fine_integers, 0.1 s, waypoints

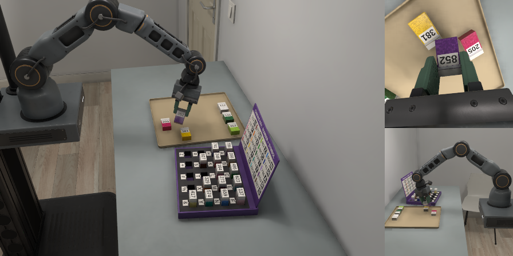R 551 -61 92, -25 -8 -97, -93 31 21, 33. Base. Camera 383 -1138 804, 15 79 -59, 98 -18 2
55136,-6052,9164,17072,-23325,-1272,3336,0,0,0

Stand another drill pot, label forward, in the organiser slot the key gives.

55141,-9692,10019,16241,-26462,-3702,2934,2,-1,2
